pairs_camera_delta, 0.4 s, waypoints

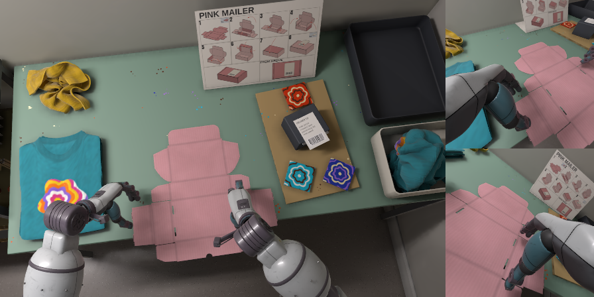R 48 203 1267, 1 36 93, -13 -92 36, 119, tips 21 -14 152, 30 130 154, 5 130 154. L -294 196 1252, 42 51 75, -8 84 -53, 73, tips 22 -9 153, 30 -102 154, 6 -104 154. Base. Camera 2106, 0 -30 -95

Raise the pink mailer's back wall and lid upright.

R: position x=-60 y=+18 z=-7 rotation rx=+2.8 ry=-0.1 rz=+0.1 thumb thumb_x=+0 thumb_y=+0 thumb_z=+0 index index_x=+0 index_y=+0 index_z=+0 middle middle_x=-1 middle_y=+1 middle_z=+0 | L: position x=-12 y=-20 z=-6 rotation rx=-3.6 ry=+13.9 rz=-1.6 grip=-3 thumb thumb_x=+0 thumb_y=-4 thumb_z=+0 index index_x=+0 index_y=-1 index_z=+0 middle middle_x=+0 middle_y=+0 middle_z=+0 | base forward=+0 left=+0 turn_left=+0.0
